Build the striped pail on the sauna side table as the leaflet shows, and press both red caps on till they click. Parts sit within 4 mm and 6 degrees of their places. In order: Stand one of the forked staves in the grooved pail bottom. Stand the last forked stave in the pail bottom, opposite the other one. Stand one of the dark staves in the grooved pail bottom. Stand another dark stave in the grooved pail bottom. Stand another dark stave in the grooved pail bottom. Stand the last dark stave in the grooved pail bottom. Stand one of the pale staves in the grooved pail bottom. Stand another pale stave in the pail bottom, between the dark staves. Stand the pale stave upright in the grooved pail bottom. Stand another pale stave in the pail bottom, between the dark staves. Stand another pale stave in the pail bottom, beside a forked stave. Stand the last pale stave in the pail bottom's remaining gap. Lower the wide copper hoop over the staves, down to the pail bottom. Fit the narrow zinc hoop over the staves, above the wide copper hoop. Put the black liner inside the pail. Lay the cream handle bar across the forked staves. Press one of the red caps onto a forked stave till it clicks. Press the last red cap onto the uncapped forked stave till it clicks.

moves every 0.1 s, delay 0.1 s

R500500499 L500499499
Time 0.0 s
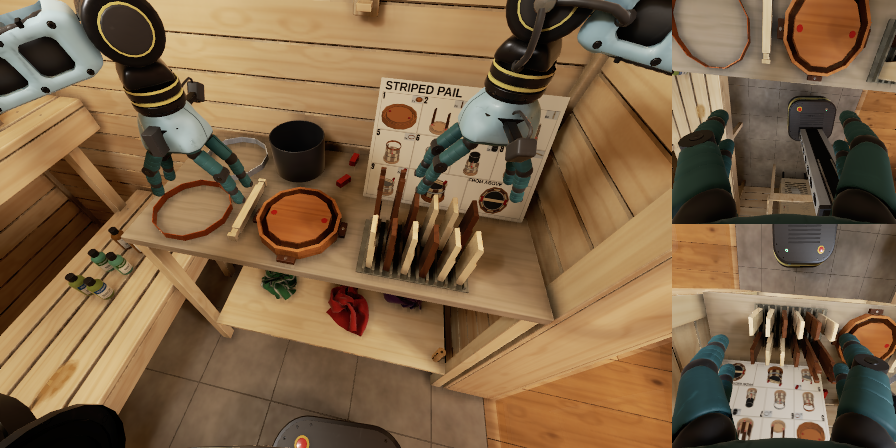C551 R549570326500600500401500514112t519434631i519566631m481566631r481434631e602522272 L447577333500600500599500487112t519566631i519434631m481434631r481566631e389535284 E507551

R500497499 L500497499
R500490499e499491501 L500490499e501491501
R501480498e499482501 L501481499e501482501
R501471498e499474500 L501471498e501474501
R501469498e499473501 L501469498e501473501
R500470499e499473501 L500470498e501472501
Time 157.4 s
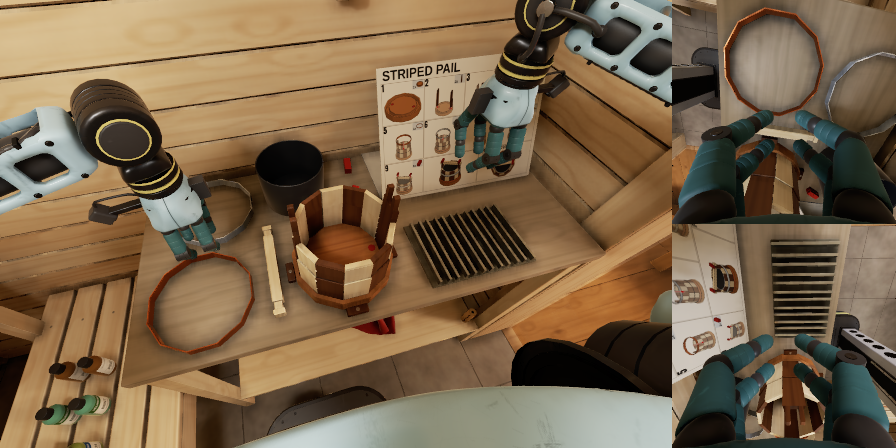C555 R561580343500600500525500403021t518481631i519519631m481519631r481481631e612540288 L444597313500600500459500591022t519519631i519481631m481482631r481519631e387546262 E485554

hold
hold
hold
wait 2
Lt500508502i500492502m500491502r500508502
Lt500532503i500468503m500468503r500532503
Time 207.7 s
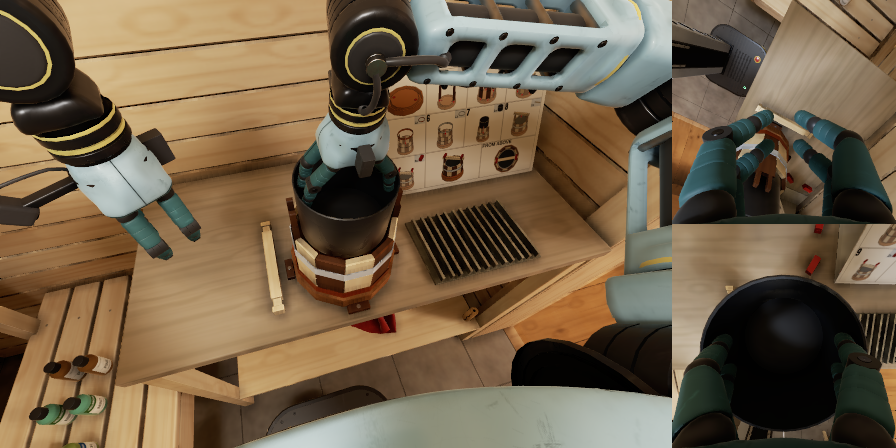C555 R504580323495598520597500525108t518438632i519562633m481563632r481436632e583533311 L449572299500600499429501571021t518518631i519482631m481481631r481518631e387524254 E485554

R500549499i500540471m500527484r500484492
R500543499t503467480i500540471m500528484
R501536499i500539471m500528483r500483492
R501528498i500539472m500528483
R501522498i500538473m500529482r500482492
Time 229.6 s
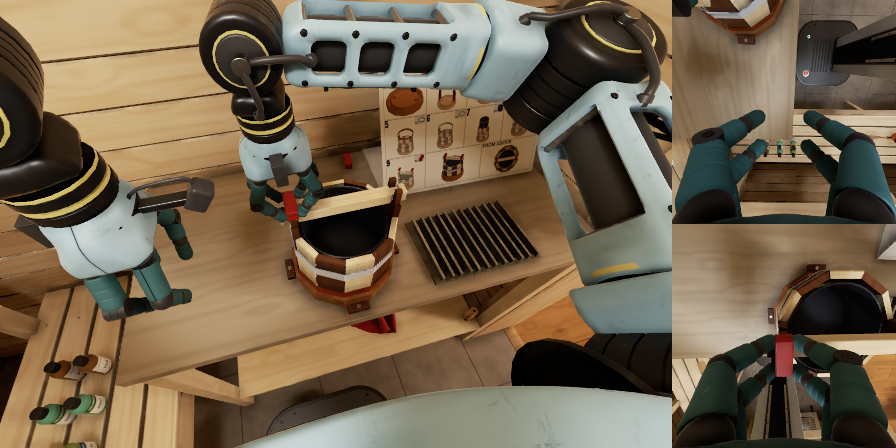C555 R483581318504600502597496525013t519486630i519515630m481514630r481485630e557533317 L452572284500600500526500403039t518528631i519473631m481472631r481527631e389509242 E485554

R501511499
R501509500
R501505500
R501501500
R500497499
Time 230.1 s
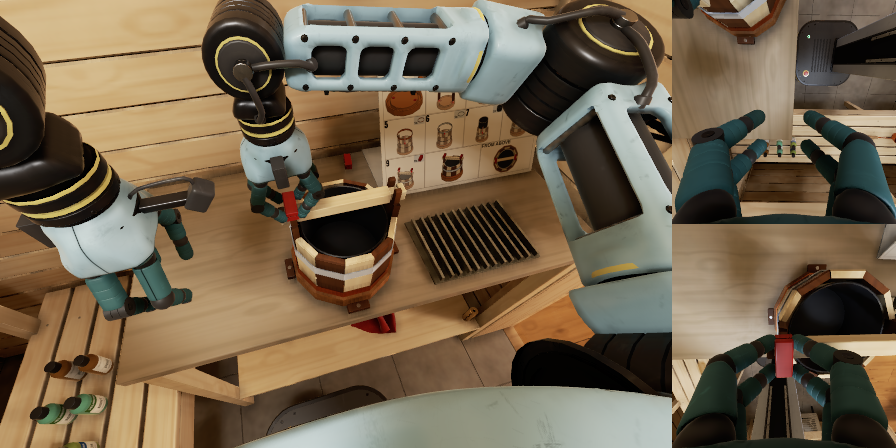C555 R483582318504600502597496525013t519486630i519514630m481514630r481485630e557533317 L452572284500600500526500403039t518528631i519473631m481472631r481527631e389510242 E485554

R500494499
R501493499
Rt500519491m500471484
hold
hold
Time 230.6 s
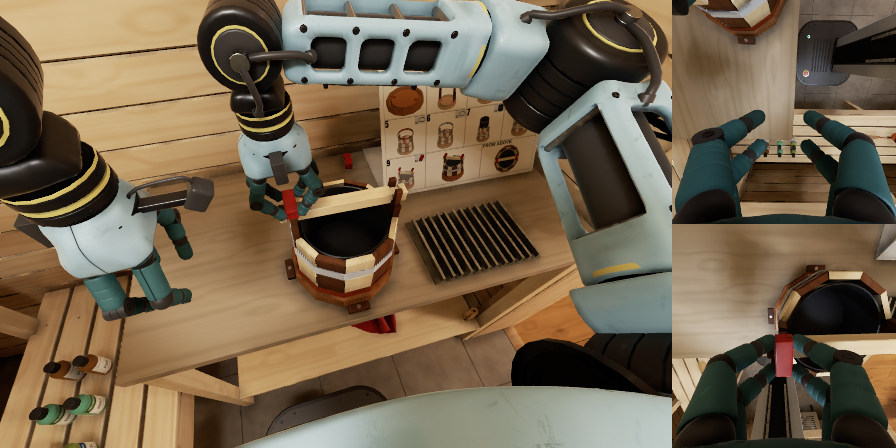C555 R483580318504600501597496525013t519486630i519514630m481514630r481485630e557532317 L452572284500600500526500403039t518528631i519473631m481472631r481527631e389509241 E485554

hold
R500499499
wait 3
R501502499
R501505499
R501505499
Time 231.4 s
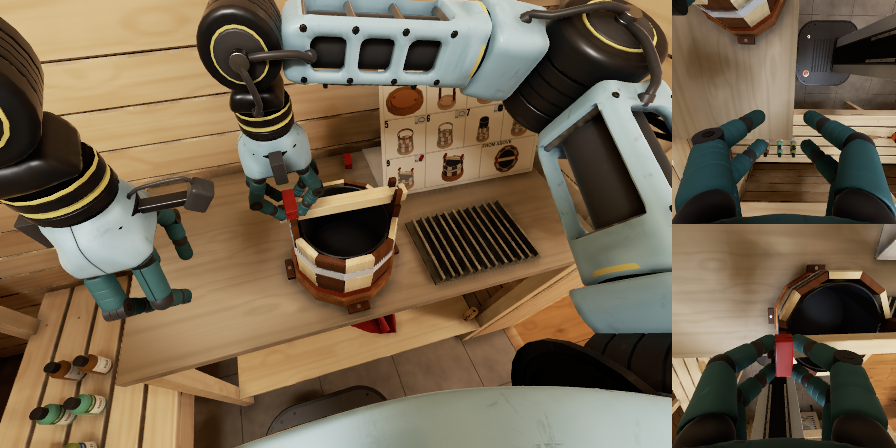C555 R483581318504600501597496525013t519486630i519514630m481514630r481485630e557532317 L452572284500600500526500403039t518528631i519473631m481472631r481527631e389509241 E485554

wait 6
R501501499t500510496i500485493m500484493r500516493
Rt500501500i500501500m500499500r500499500
Rt500498500i500502500m500502500r500498500
R500499499t500496500i500504500m500504500r500496500
R500493499t500494500i500506500m500507500r500494500
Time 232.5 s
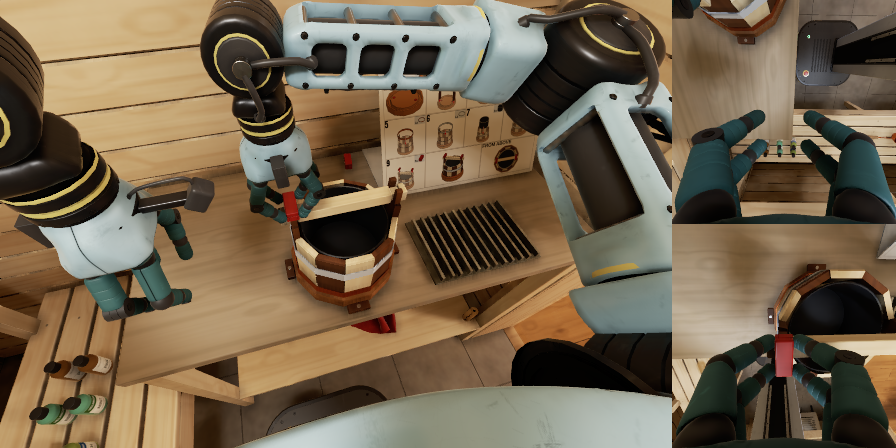C555 R483581318504600501597496525018t519483630i519517630m481517630r481483631e557533317 L452572284500600500526500403039t518528631i519473631m481472631r481527631e389509242 E485554

R501485501t500493500i500507500m500507500r500493500
R504473509502500501500t500495501i500505501r500495501
R508468521504499502500
R514479541509499503500
R519498558512499504500
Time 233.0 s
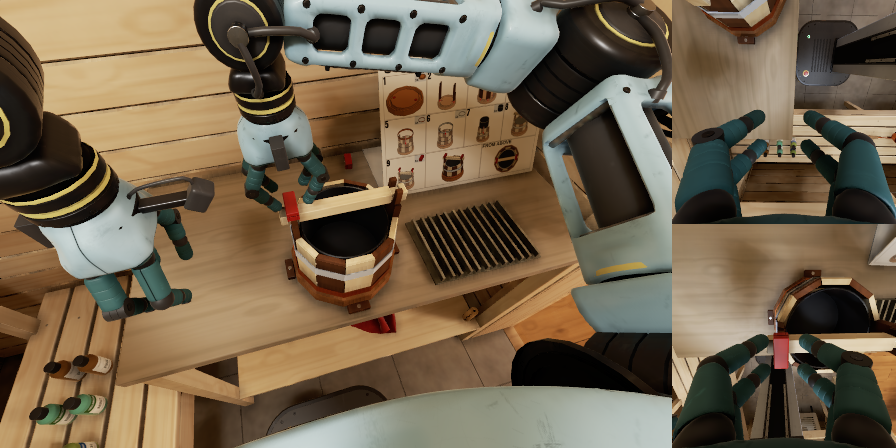C555 R484573322503600504597496526031t519476631i519524631m481523631r481476631e559529316 L452572284500600500526500403039t518528631i519473631m481472631r481527631e390509241 E485554

R523516569515499505500m500500501
R524527572516499505500
R523534571516499505500
R523538569516499505500e521518500
R522540568516499505500
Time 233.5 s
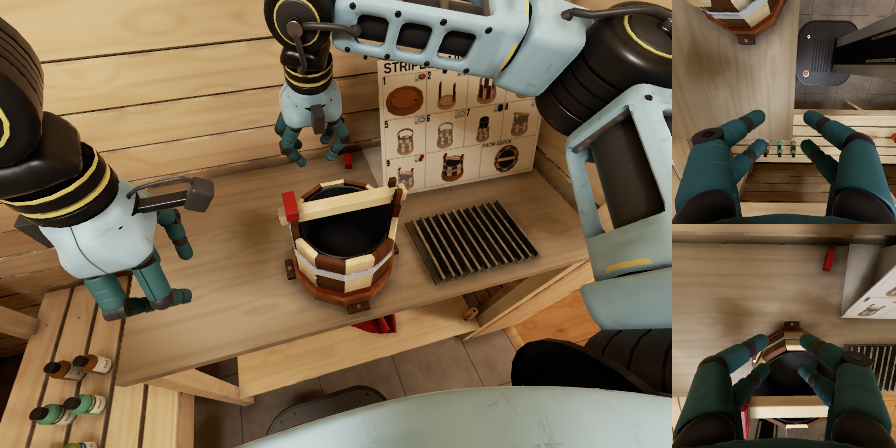C555 R493581351496597524596498526032t519476631i519524631m481524631r481476631e569536316 L452572284500600500526500403039t518528631i519473631m481472631r481527631e389509241 E485554

R522541567516499505500
R522542567516499505500
R522544566516499506500
R521547564515499506500
R520549561515499505500
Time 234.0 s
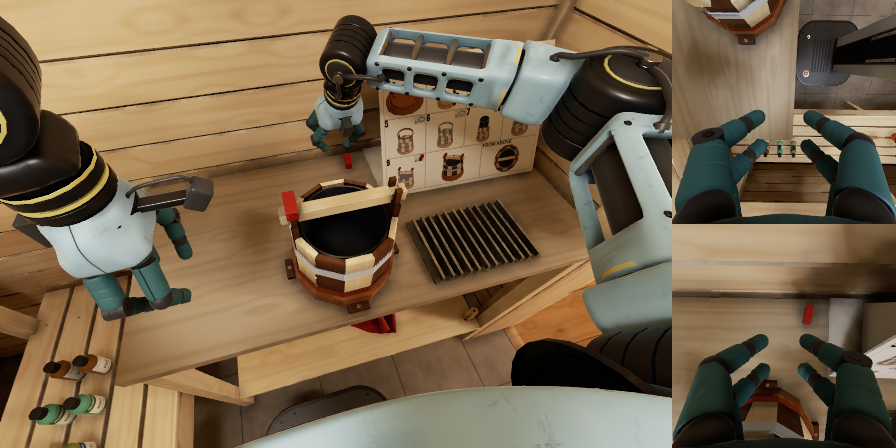C555 R501598380489590543596499527032t519476631i519524631m481524631r481476631e573545316 L452571284500600500526500403039t518528631i519473631m481472631r481527631e389509241 E485554

R518550553513499504500
R515548543511499504500
R510540526508499503500
R505529513
R502517503
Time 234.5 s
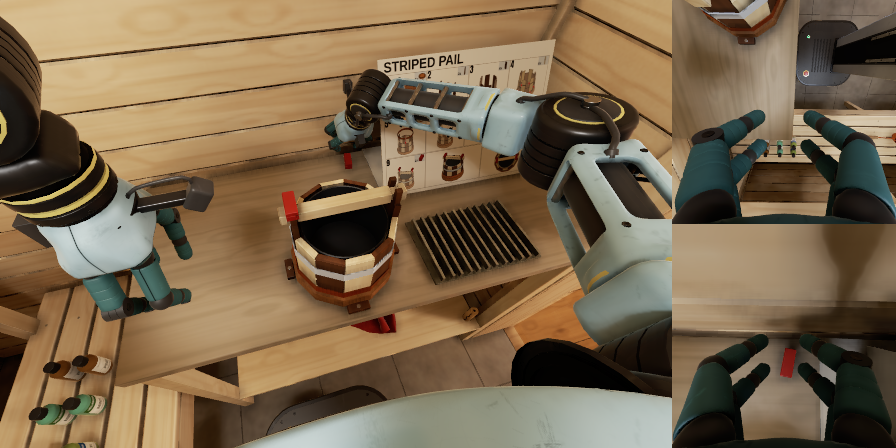C555 R508617400484582555596500528032t519476631i519524631m481524631r481476631e570555317 L452571284500600500526500403039t518528631i519473631m481472631r481527631e389509241 E485554

hold
hold
hold
hold
R500506499500501500500
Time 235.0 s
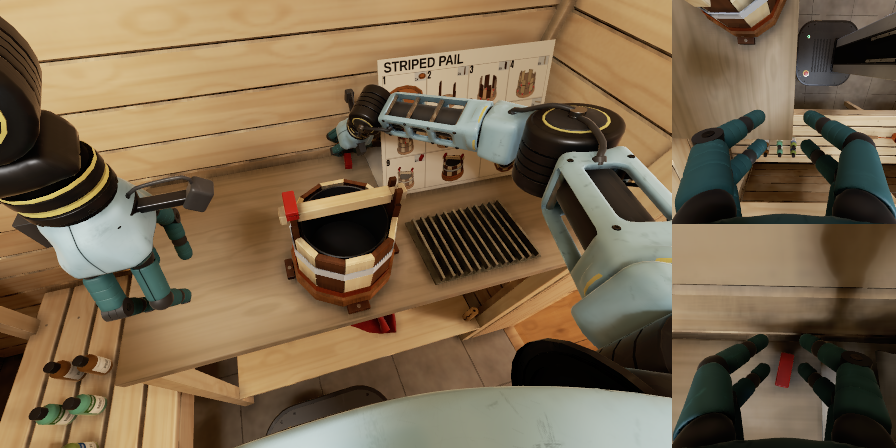C555 R508620400483581556596500528032t519476631i519524631m481524631r481476631e570557317 L452571284500600500526500403039t518528631i519473631m481472631r481527631e389509241 E485554

R501513499
R501518499500502500500
R501519499
R501513498
hold
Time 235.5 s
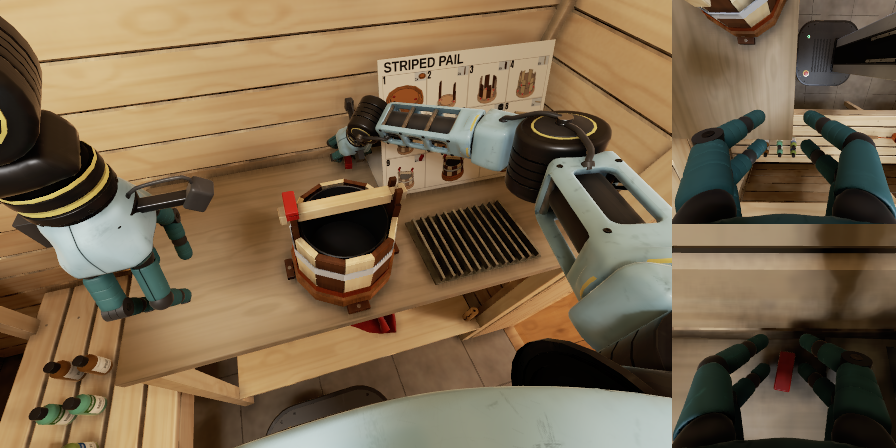C555 R508627400485581557596500526032t519476631i519524631m481524631r481476631e568560317 L452571284500600500526500403039t518528631i519473631m481472631r481527631e389509241 E485554

hold
R500500499
hold
R500500499
Rt500511500i500488500m500489500r500512500
Rt500503500i500495499m500494499r500506499
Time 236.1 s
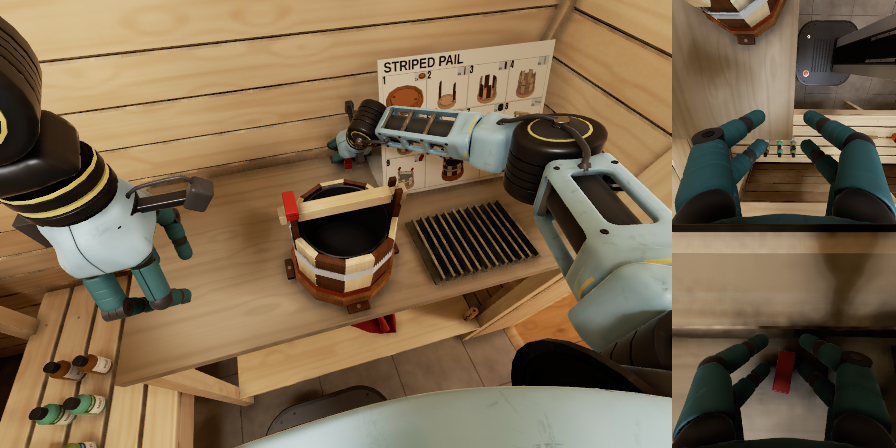C555 R508627400485581557596500526031t519477631i519524631m481523631r481476632e568560317 L452571284500600500526500403039t518528631i519473631m481472631r481527631e389509241 E485554

Rt500503500i500496500m500495500
Rt500505500i500495500m500495500r500505500
Rt500505499i500494499m500494498r500507498
Rt500508497i500488496m500488495r500513496
Rt500508496i500486494m500483493r500517493
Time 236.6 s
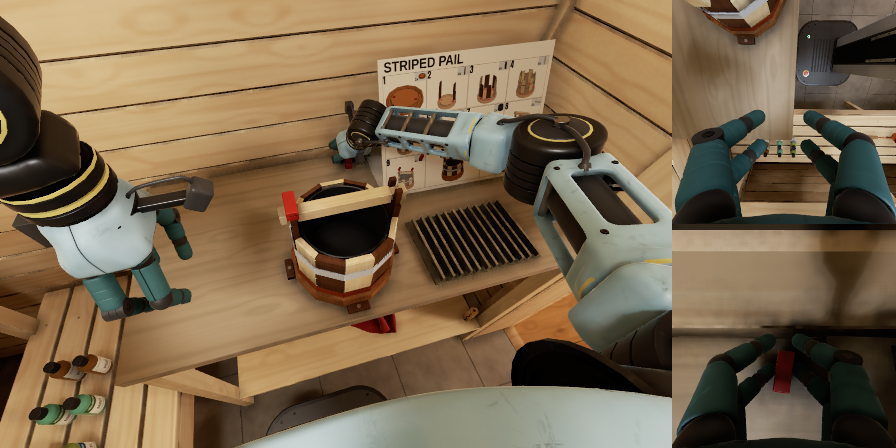C555 R508627400485581557596500526012t519486631i519514631m481516631r481484631e568560317 L452571284500600500526500403039t518528631i519473631m481472631r481527631e389509241 E485554

Rm500484493
hold
Rt500499500i500501500m500489495r500512495
Rt500494503i500508503m500496499r500504499
hold
Rt500499500i500501500m500490496r500509496
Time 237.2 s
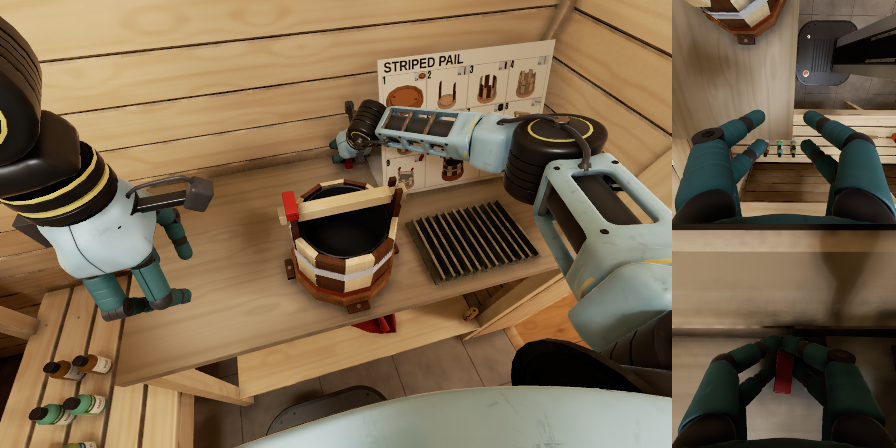C555 R508627400485581557596500526004t519488629i519508628m481516631r481485631e568560317 L452571284500600500526500403039t518528631i519473631m481472631r481527631e389509241 E485554

Rt500506497i500492496m500484493r500516493
Rt500507497m500484493
hold
Ri500497499
Rt500496502i500505503m500493498r500506498
Rt500494502i500508503m500496499r500503499
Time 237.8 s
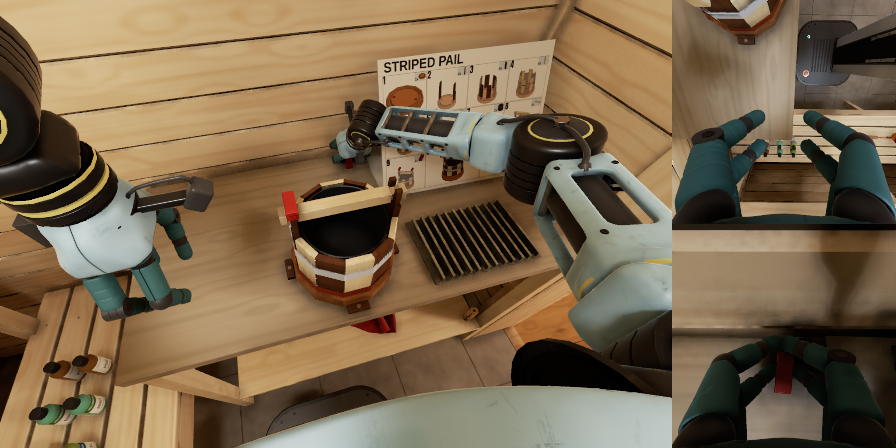C555 R508627400485581557596500526000t519491628i519505627m481515631r481485631e568560317 L452571284500600500526500403039t518528631i519473631m481472631r481527631e389509241 E485554

hold
Rt500501500i500499500m500490497r500510497
Rt500507497i500491496m500484493r500516493
Ri500490496
Rt500504498
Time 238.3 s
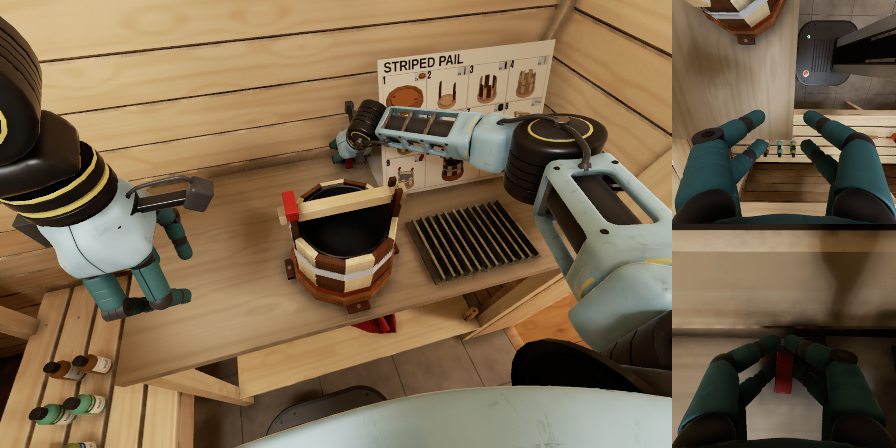C555 R508627400485581557596500526000t519492628i519505627m481515631r481485630e568560317 L452571284500600500526500403039t518528631i519473631m481472631r481527631e389509241 E485554

Ri500497499r500515494
Rt500496502i500505502m500494498r500506498
Rt500494503i500508503m500496499r500503499
Rt500495502
Rt500501500i500499500m500490497r500510497
Rt500507497i500491496m500484494r500516494
Rm500484493
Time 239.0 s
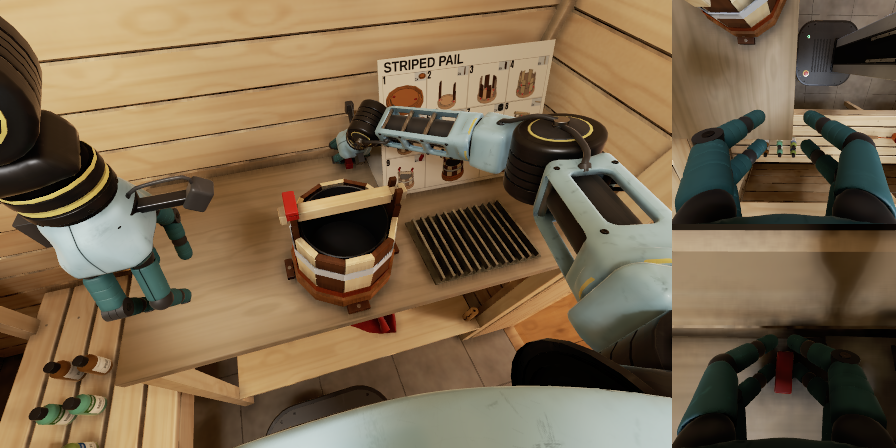C555 R508627400485581557596500526003t519489629i519508628m481515631r481485631e568560317 L452571284500600500526500403039t518528631i519473631m481472631r481527631e389509241 E485554

Rt500504498
hold
Rt500496502i500505502m500494498r500506498
Rt500494502i500508503m500496499r500504499
Rr500504499
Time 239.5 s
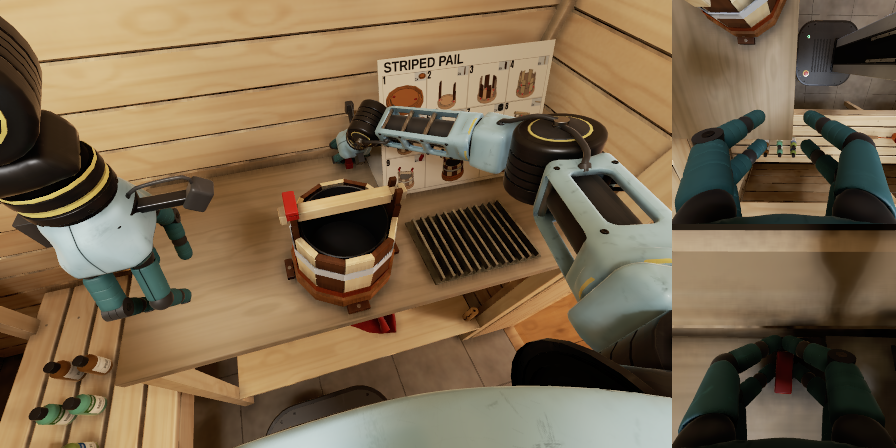C555 R508627400485581557596500526003t519489629i519508628m481516631r481485631e568560317 L452571284500600500526500403039t518528631i519473631m481472631r481527631e389509241 E485554

Rt500501500i500499500m500490497r500510497
Rt500506497i500491496m500484493r500516493
Rt500507497m500484493
Rt500504498i500493497
hold
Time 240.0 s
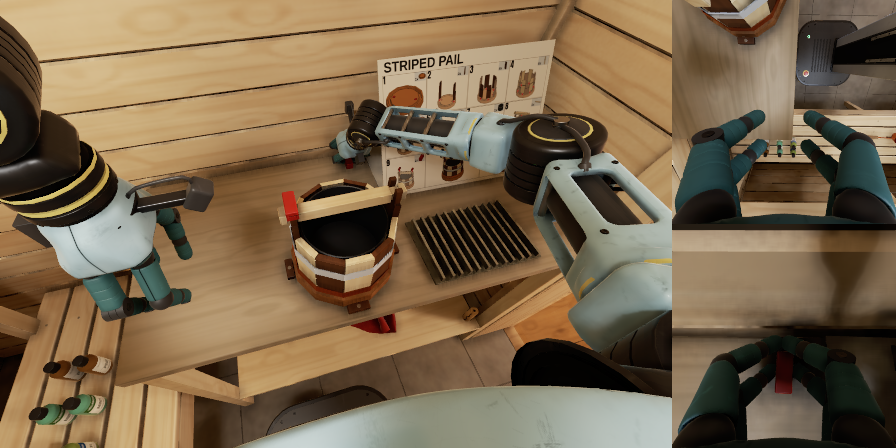C555 R508627400485581557596500526000t519491628i519505627m481515631r481485631e568560317 L452571284500600500526500403039t518528631i519473631m481472631r481527631e389509241 E485554

Rt500496502i500505502m500493498r500506498
Rt500494503i500508503m500496499r500503499
Rt500495502
Rt500501500i500499500m500490497r500510497
Rt500507497i500491496m500484493r500516493
Ri500490496
Rt500504498i500493497
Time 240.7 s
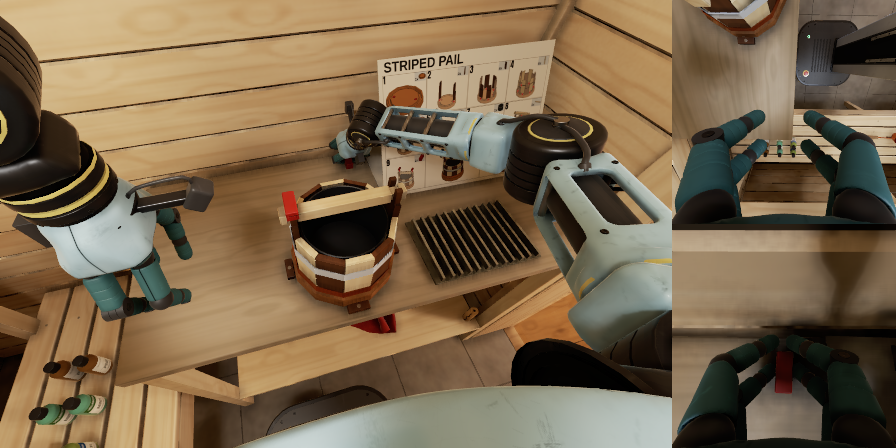C555 R508627400485581557596500526000t519491628i519506627m481515631r481485631e568560317 L452571284500600500526500403039t518528631i519473631m481472631r481527631e389509241 E485554

Ri500497498
Rt500496502i500505502m500494498r500506498
Rt500494502i500508503m500496499r500503499
hold
R500496499t500501500i500499500m500490497r500510497
R500491499t500507497i500491496m500484493r500516493
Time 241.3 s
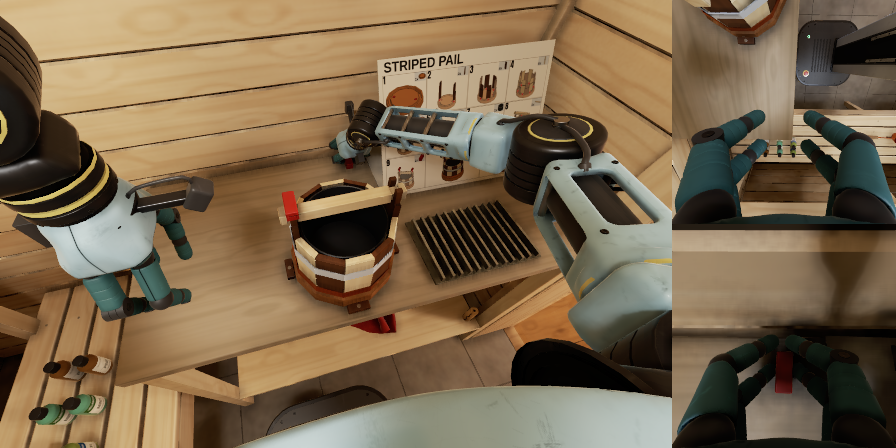C555 R508627400485581557596500526009t519486630i519511629m481516631r481484631e568560317 L452571284500600500526500403039t518528631i519473631m481472631r481527631e389509241 E485554

R501486494
R502484485t500504498
R503488476500499500500r500515494
R502496470t500496502i500505502m500494498r500506498
R502505470t500494502i500508503m500496498r500503499e516497496
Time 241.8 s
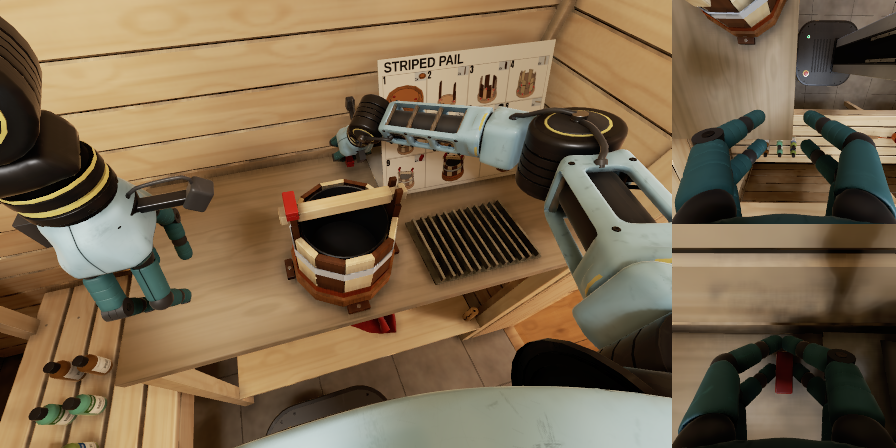C555 R509623396484581557596500527000t519492628i519505627m481515631r481485630e574557316 L452571284500600500526500403039t518528631i519473631m481472631r481527631e389509241 E485554

R501511476500499500500t500495502m500496499
R501512484t500501500i500499500m500490497r500510497
R501511492t500506498i500491496m500484494r500516494
Rt500507497m500484493
Rt500504498
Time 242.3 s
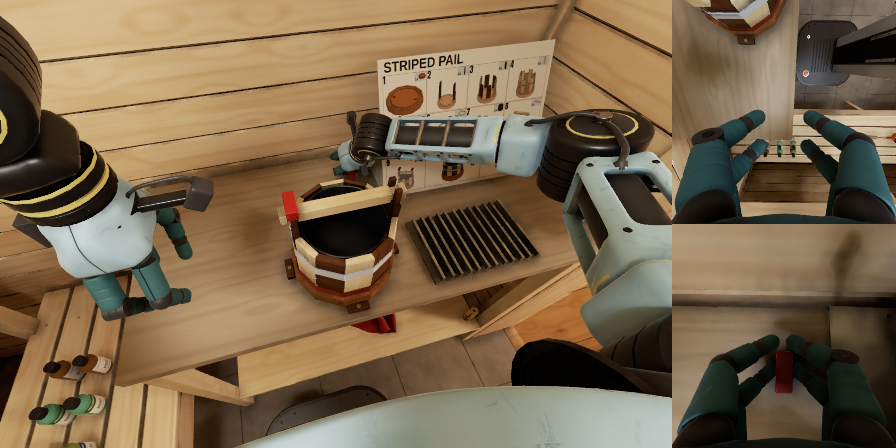C555 R509627388484581557596500528000t519491628i519505627m481515631r481485631e577558315 L452571284500600500526500403039t518528631i519473631m481472631r481527631e389509241 E485554

R500501499
Rt500496502i500505503m500494498r500506498
Rt500494503i500508504m500496499r500503499
Rt500495502i500507503
Rt500501499i500499499m500490496r500510496
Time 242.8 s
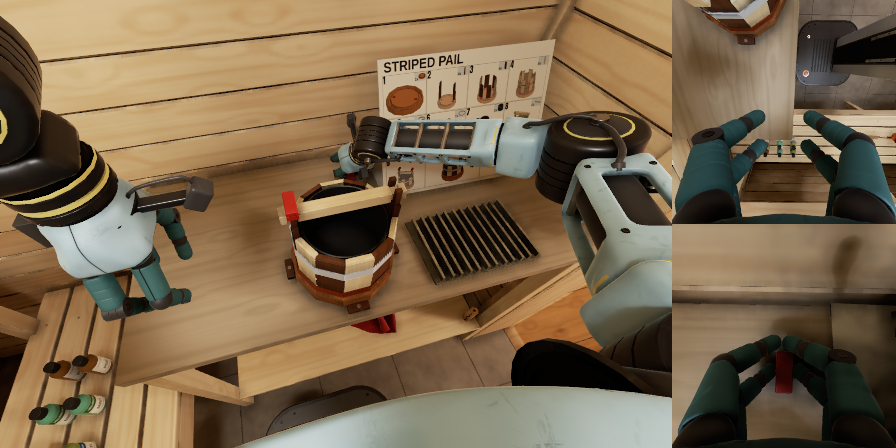C555 R509627388484581557596500528006t519487630i519509629m481516631r481484631e577558315 L452571284500600500526500403039t518528631i519473631m481472631r481527631e389509241 E485554

hold
Rt500499500i500501500m500495498r500505498
Rt500492502i500510502m500503500r500497500
Rt500490502i500513503m500506500r500494500
Ri500511502m500506500r500494500
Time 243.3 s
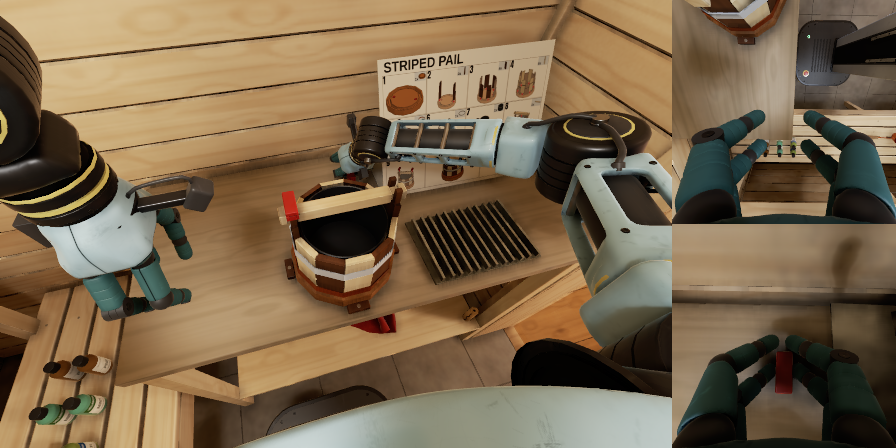C555 R509627388484581557596500528013t519484630i519513629m481517631r481483631e577558315 L452571284500600500526500403039t518528631i519473631m481472631r481527631e389509241 E485554

hold
Rm500502500
hold
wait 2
R500496499
R500491499
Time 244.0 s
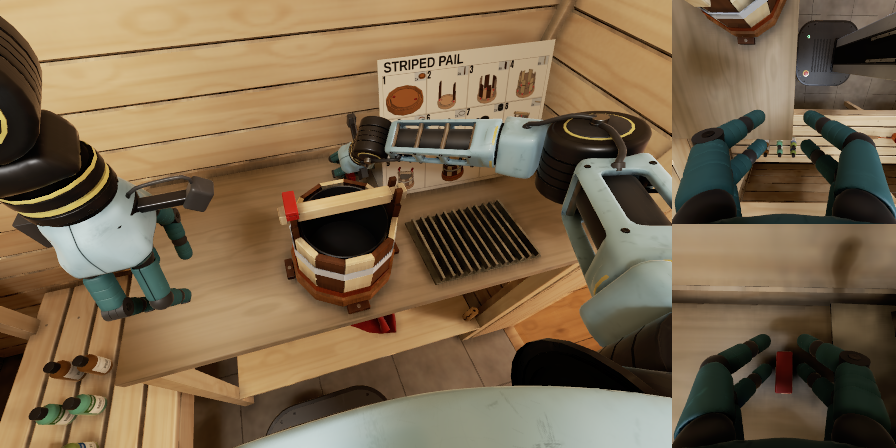C555 R509627388484581557596500528027t519479631i519522631m481522631r481478631e577558315 L452571284500600500526500403039t518528631i519473631m481472631r481527631e389509241 E485554

R501484499497500499500
R501478498491500497500
R501477497483500495500
R501483496475500492500
R501490496470500491500
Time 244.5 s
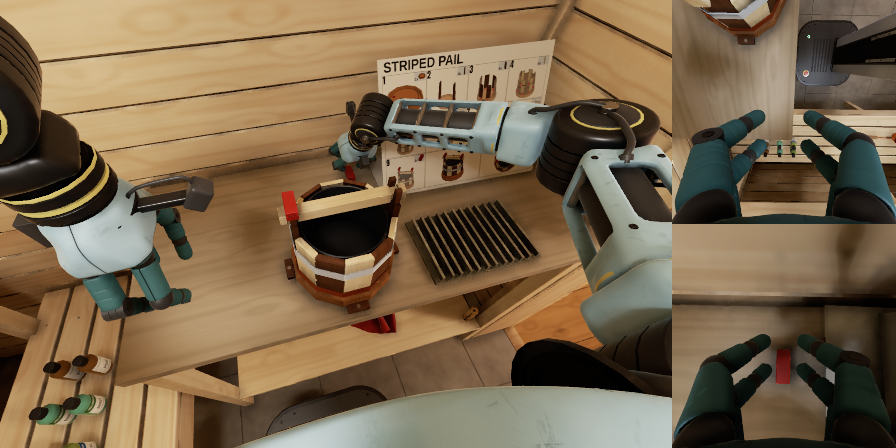C555 R510620388488589543596499528027t519479631i519522631m481522631r481478631e574553316 L452571284500600500526500403039t518528631i519473631m481472631r481527631e389509241 E485554

R500498495468500491500
R499503494472500492500
R499509494481500495500
R500512496490500497500
hold
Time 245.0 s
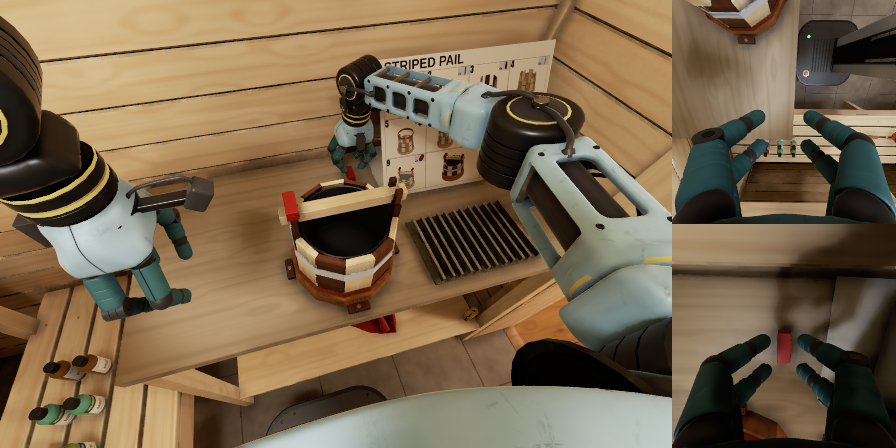C555 R510622385497600509596500528027t519479631i519522631m481522631r481478631e556555318 L452571284500600500526500403039t518528631i519473631m481472631r481527631e390509241 E485554

R501504499
hold
hold
hold
R501506498500502500500
R501512498500504500500
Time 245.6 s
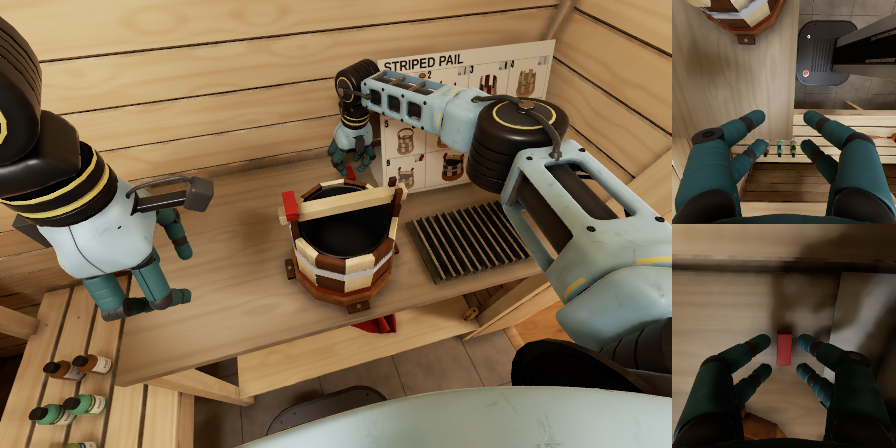C555 R510624385498600508596500527027t519479631i519522631m481522631r481478631e555556318 L452571284500600500526500403039t518528631i519473631m481472631r481527631e389509241 E485554

R501517498
R501517498
R501512499
hold
hold
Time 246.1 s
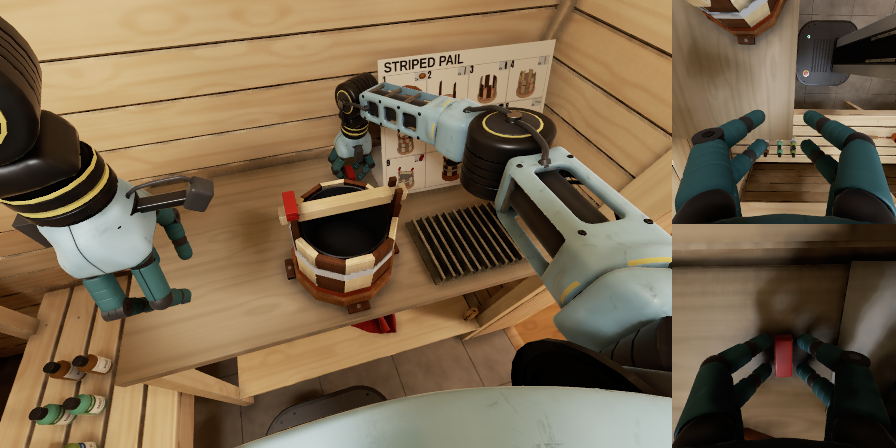C555 R510630385498600508597500525027t519479631i519522631m481522631r481478631e553559318 L452571284500600500526500403039t518528631i519473631m481472631r481527631e389509241 E485554

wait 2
Rt500504500i500496500m500490500r500510500
hold
Rt500504500i500496500m500496500r500504500
Rt500504500i500496500
Rt500504500i500496500
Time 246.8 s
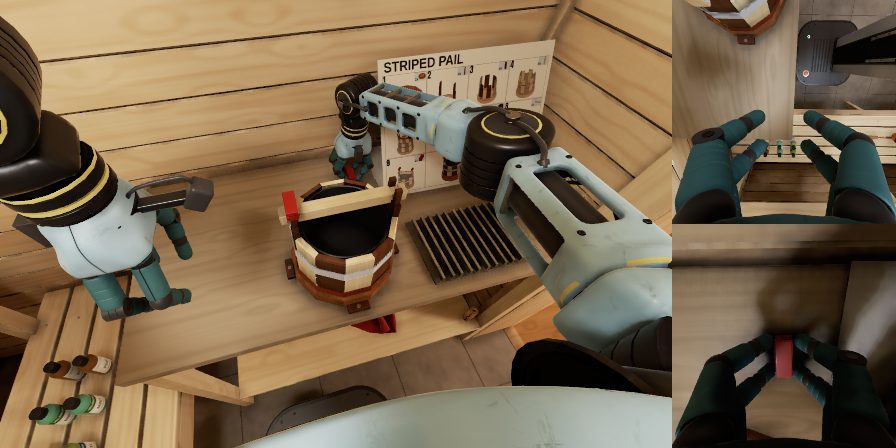C555 R510630385498600508597500525019t519483631i519518631m481516631r481484631e553559318 L452571284500600500526500403039t518528631i519473631m481472631r481527631e389509241 E485554

Rt500504500i500496500
Rt500503499i500494498m500493498r500507498
Rt500511495i500482492m500481492r500519492
Rt500518491i500472485m500471485r500529485
Rt500519490i500470484m500470484r500530484
Ri500471484m500470484
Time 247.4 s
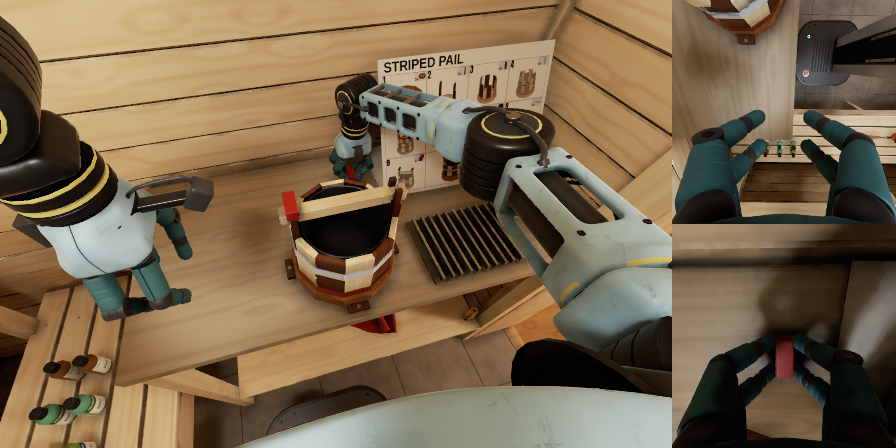C555 R510630385498600508597500525013t519486630i519515630m481515630r481486630e553559318 L452571284500600500526500403039t518528631i519473631m481472631r481527631e389509241 E485554

Rr500528484
R501496498
R501490498
R500477495
R498463488501500499500
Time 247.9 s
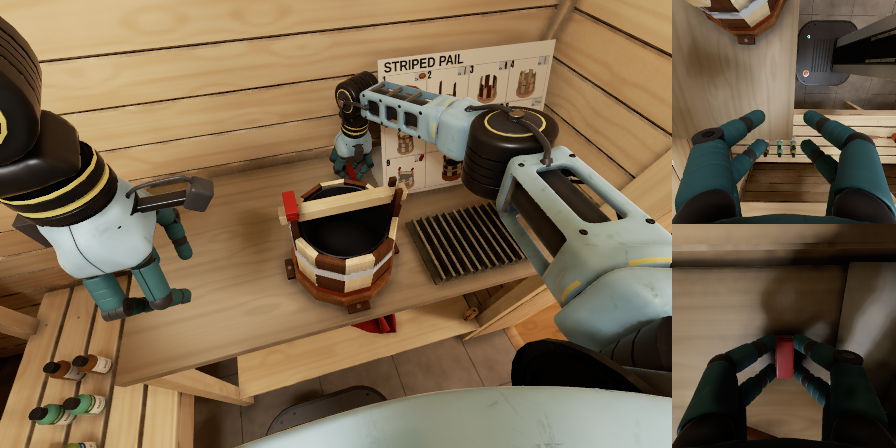C555 R510627385498600508597500525013t519486630i519515630m481515630r481486630e555557318 L452571284500600500526500403039t518528631i519473631m481472631r481527631e389509241 E485554

R495450476501500498500
R493443463501500496500
R492440452501500494500
R491441445501500493500
R493442442500500493500
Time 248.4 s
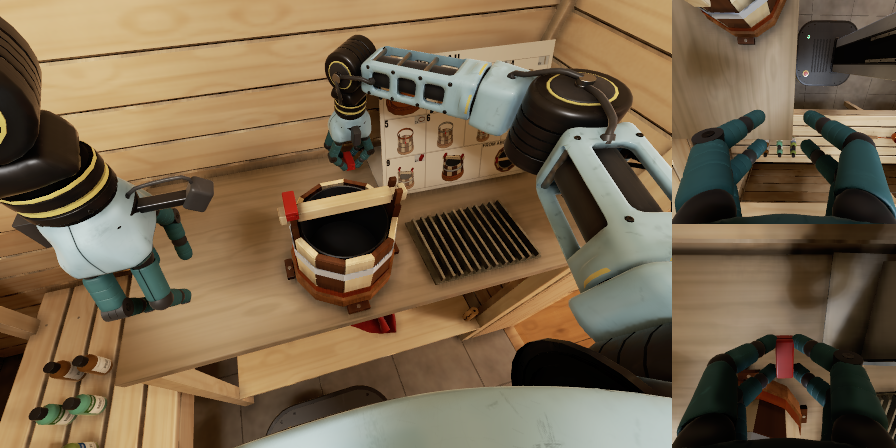C555 R507605370504599512597494525013t519487630i519515630m481515630r481486630e566545318 L452571284500600500526500403039t518528631i519473631m481472631r481527631e389509241 E485554

R497442440500500492500e513468494
R503442441500500492500e513467492
R509442441500500492500
R515445444500500493500
R518448448500500493500e514471488
